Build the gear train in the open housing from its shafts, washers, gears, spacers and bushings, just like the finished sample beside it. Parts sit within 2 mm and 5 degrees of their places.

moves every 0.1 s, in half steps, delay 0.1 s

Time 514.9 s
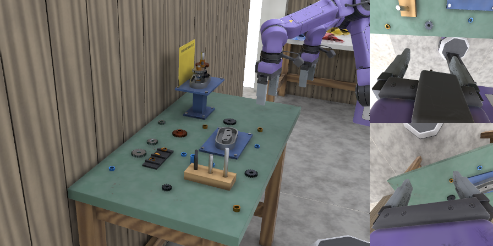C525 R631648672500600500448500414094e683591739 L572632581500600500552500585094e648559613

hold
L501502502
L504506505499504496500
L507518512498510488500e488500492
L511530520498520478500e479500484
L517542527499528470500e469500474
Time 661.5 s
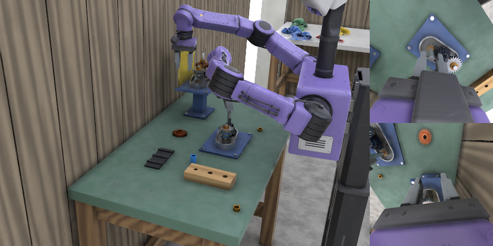C525 R503638680500600500405500530042e583602697 L550669651525597504515500401025e536612565

R516472495500546500500 L486454496499482506500
R516468495500548500500 L475466492499472508500
R515466496500550500500 L470476488498466510500
R515464496500550500500 L463484483496460511500e508474478
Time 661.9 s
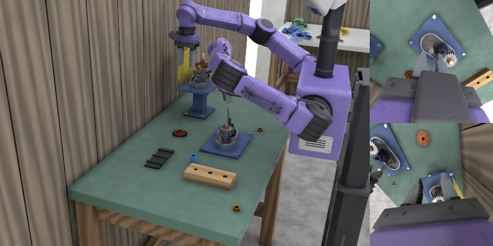C525 R505634680500600500415500553042e584600698 L548662650521598505525500403025e538606563

R513462494500550500500 L462488482494456512500e509474480
R513462494500550500500 L460490479493454513500e510474481
R513462494500550500500 L458492477491454515500
R515464496500550500500 L457490476491454515500
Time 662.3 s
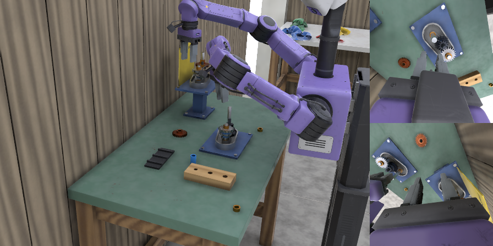C525 R508628679500600500434500575042e586598697 L542659647513599507548500412025e540602560

R515466496500548500500 L459490474490454513500
R515470496500546500500 L461490478492456512500
R512474496500542500500 L465490479490458510500
R510480497500538500500 L471492483492464509500
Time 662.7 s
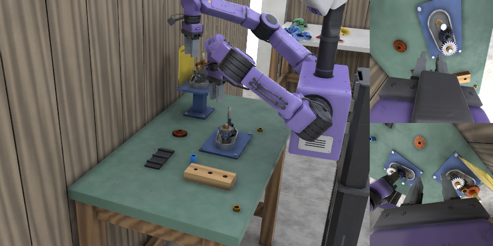C525 R510622678500600500457500590042e587595696 L535658643504600504569500427025e542597558

R509484498500530500500 L476494483492470506500
R507488499500520500500 L484496490495482504500
hold
hold
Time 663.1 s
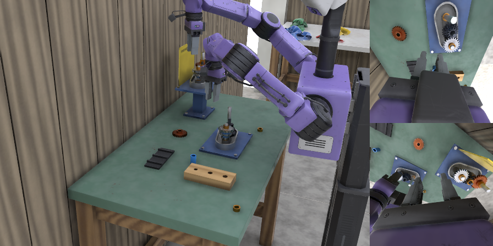C525 R511620678500600500472500596042e588594696 L531657640500600500580500439025e545593558

hold
B499500501
B490500506
B475500516
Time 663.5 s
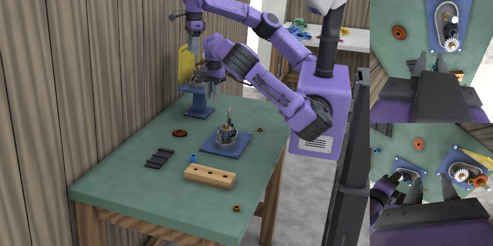C525 R511620678500600500473500596042e588594696 L531657640500600500580500440025e545593558

B459499527
R512492490 L512494493 B452499532
B454499530
B466499522
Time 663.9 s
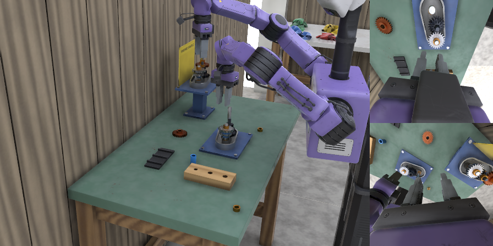C525 R522619664500600500466500594042e595594689 L544657628500600500584500445025e561593549

R491506508 B483500512
hold
hold
R495504504 L497502503
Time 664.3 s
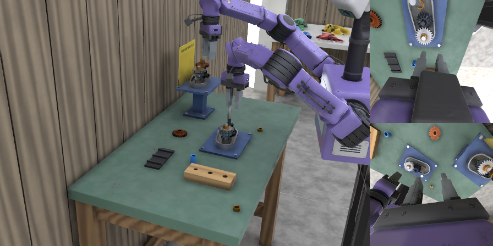C525 R526620659500600500463500593042e601594684 L549657624500600500585500448025e572593543

hold
hold
hold
hold
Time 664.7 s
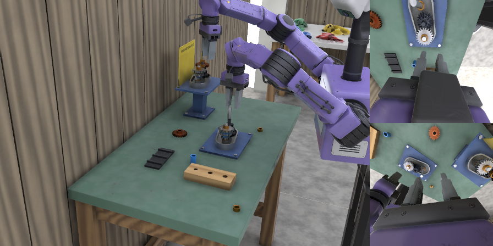C525 R527619659499600500463500593042e601594685 L550657624500600500585500448025e572593543

R496502501 L496502501
hold
hold
hold
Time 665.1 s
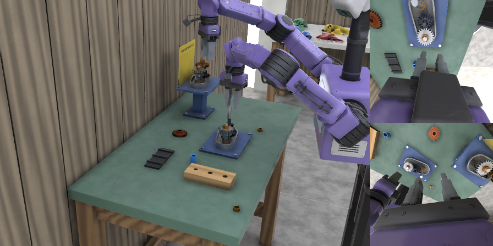C525 R526620659500600500463500593042e601594685 L549657624500600500585500448025e572593543

hold
L484514490500500500511
L467528475
L447546458
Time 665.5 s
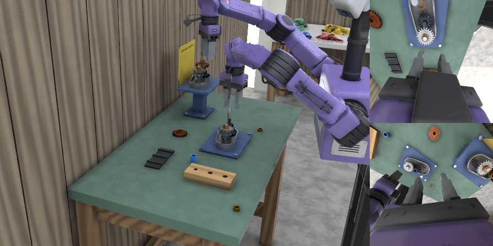C525 R526620659500600500463500593042e601594685 L548658623500600500585500448036e572593543

L430558446
L418570438
L410578431e470552460
L406582429e470558460
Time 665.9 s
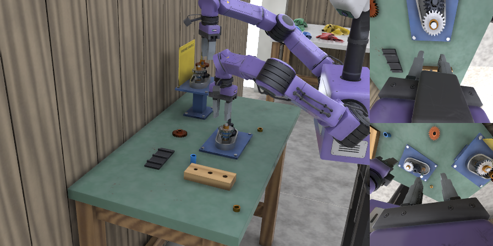C525 R526619659500600500463500593042e601594685 L537667615500600500585500448036e568598538

L408584428e471562464
L413580431e476558471
L418576438e480554478
L430564446e483546483
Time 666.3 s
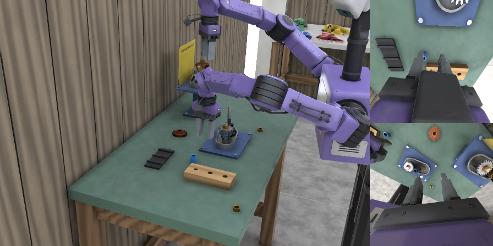C525 R526620659500600500463500593042e601594685 L522681603501600500585500448036e563608532

L443552456
L464532472
hold
hold
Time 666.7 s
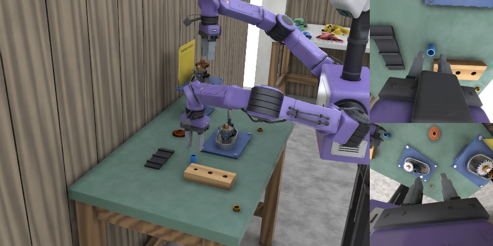C525 R526620659500600500463500593042e601594685 L513689596500600500585500448036e561615530

hold
hold
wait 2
L500508500
L501518502
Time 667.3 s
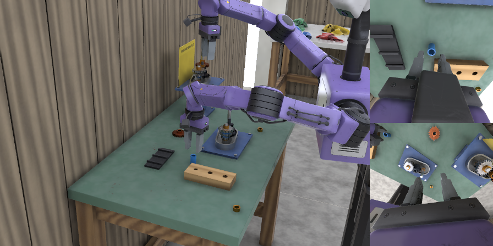C525 R526620659500600500463500593042e601594685 L513689596500600500585500448036e561615530

L503532500
L500540500
L500540500
L500536500
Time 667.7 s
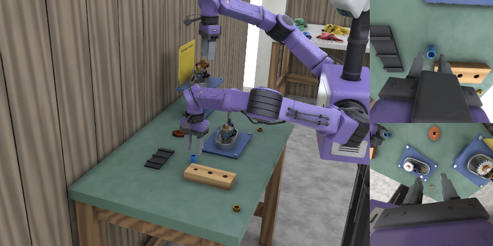C525 R526619659500600500463500593042e601594685 L513693596500600500585500448036e560617530

hold
L502512499
hold
hold
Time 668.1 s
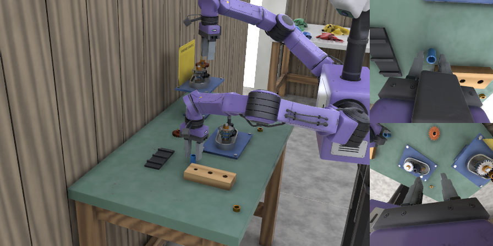C525 R526620659500600500463500593042e601594685 L513698596500600500585500448036e560618531

hold
L500498500500500500482
hold
hold
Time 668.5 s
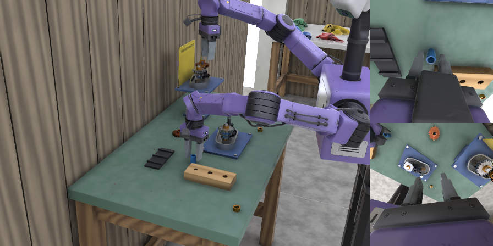C525 R526620659500600500463500593042e601594685 L513698596500600500585500448023e560619531

hold
hold
L500500500498500501496
hold
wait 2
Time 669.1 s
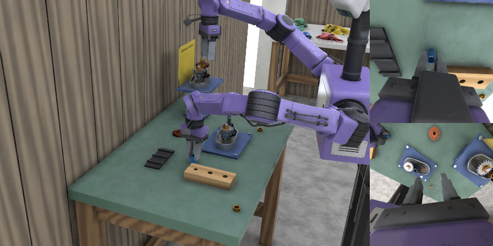C525 R526619659500600500463500593042e601594685 L513698596500600499585500448021e560618531

R495500517 L500484500
R491500536500502500500 L501466502
R484500557500504500500 L505444509500498500500e507478497
R481500569500506500500 L512428518
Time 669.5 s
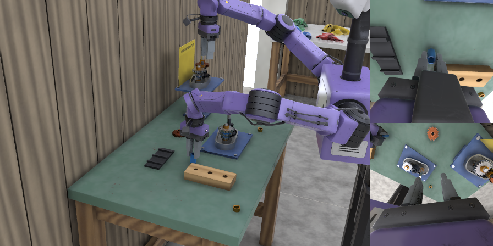C525 R525619662500600500464500593042e601594685 L513695596499600500585500448021e560617531

R479500576500506500500 L522416531500496500500
R481500578 L530404543
R483498571500504500500 L541398557500496500500
R484498559 L550396571e520450543
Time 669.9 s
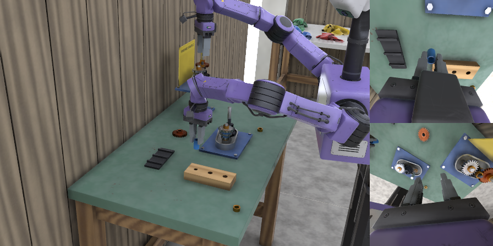C525 R522620674500600500466500594042e599595685 L517682601499600500586501450021e562611532

R489500540 L560400583499496498500e521452555
R494500521502502499500 L564408592499496498500e523458564
L571420600499494498500e525458572
L575434604e527464578
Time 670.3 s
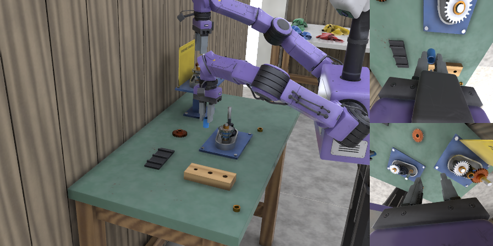C525 R520620681500600500467500595042e597597683 L526665615500600499587500451021e565603540

L577448610500494500500e528474585
L581464615
L580480618503496500500
L578496615502496499500
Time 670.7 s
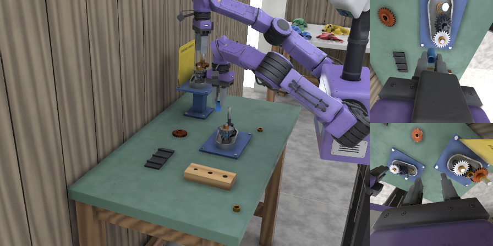C525 R520619681501600500468500595042e597597682 L539657633500600499589500454021e570598554

L563508596
L548516572
L529516546
L516512526
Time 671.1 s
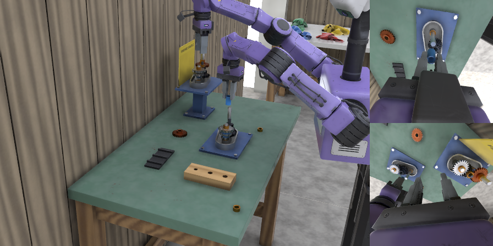C525 R520619681501600500468500595042e597597682 L549658648500600499589499455021e575598568

L507506512501498502500
hold
hold
hold
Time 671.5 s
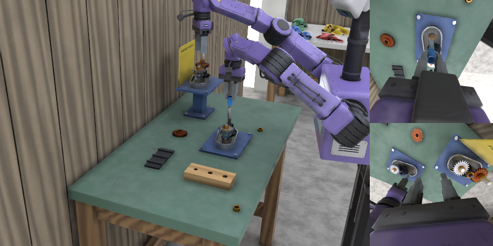C525 R520619681501600500468500595042e597597682 L550659651500600499590500456021e576599571

hold
L499506498
L502516499502500499500
L502526499
L502534499e487514497
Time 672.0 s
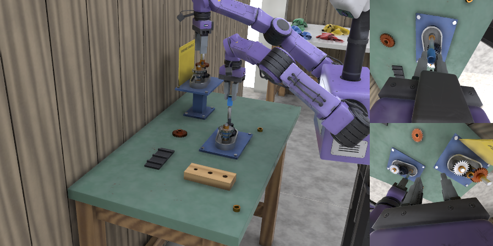C525 R520619681501600500468500595042e597597682 L550660650500600499590500456021e576599571

L502546499e485520497
L500560500
L500570500
L500576500
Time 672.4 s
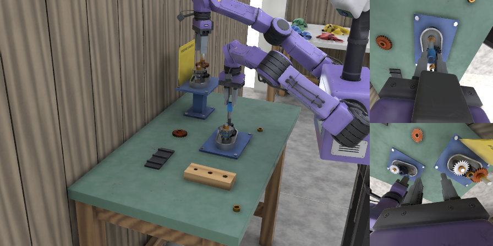C525 R520619681501600500468500595042e597597682 L550667650500600500590500456021e574602570

L499574498
L500568500
L502558499
L502548499
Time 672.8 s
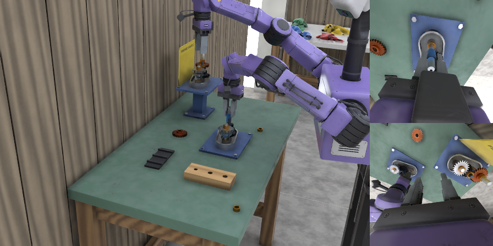C525 R520619681501600500468500595042e597597682 L550679650500600500590500456021e572606571

L500536500
L500526500
hold
hold
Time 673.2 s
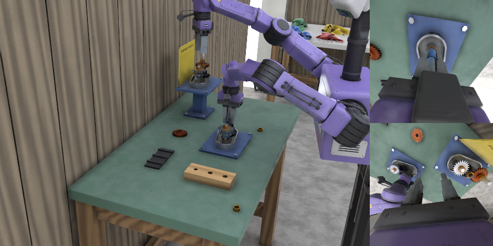C525 R520619681501600500468500595042e597597682 L550686650500600500590500456021e571609572

hold
hold
L500500500500500500510
hold
hold
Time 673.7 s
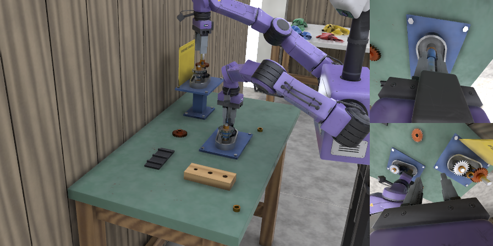C525 R520619681501600500468500595042e597597682 L550687650500600500590500456022e571609572

hold
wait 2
R496512495500504500500 L502484499e497500497
R492524491500508500500 L502466499
R486542483500514500500 L500440500
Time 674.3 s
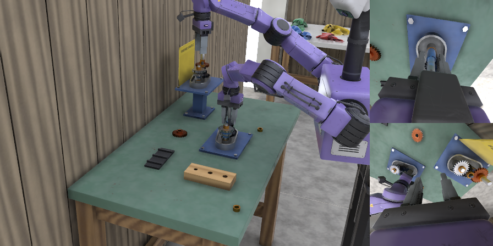C525 R520620681501600500469500595042e597597682 L550686650500600500590500456031e571609572

R482554478500518500500 L499422498
R476568473500522500500 L500416500
R474578472500526500500 L497418497
R471588467502528499500 L488422479497498500500
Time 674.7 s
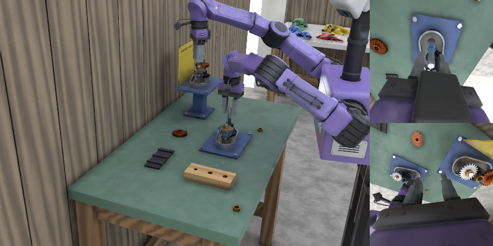C525 R517629677501600500478500598042e596600684 L550674650500600500590500456031e572605571

R469594466500530497500 L477422452497496500506
R468600464499530498500 L469428417497492500500e492460427
R468604464500532500500 L469442389498490501500
R470606463500532500500 L474466367498490501500
